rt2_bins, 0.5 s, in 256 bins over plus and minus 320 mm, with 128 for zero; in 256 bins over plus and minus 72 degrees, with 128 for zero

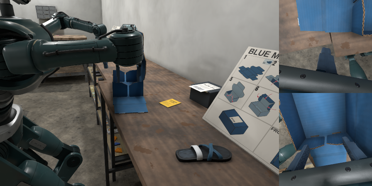R 448 -39 87, -1 0 -100, 98 -19 -1, 80. L 415 270 82, 13 6 -99, -49 -86 -12, 0. Base. Camera 181 -793 339, 37 85 -37, 92 -39 2

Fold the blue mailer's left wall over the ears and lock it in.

0 128 128 128 128 128 128 69 171 154 112 123 139 154 255 128 128 128
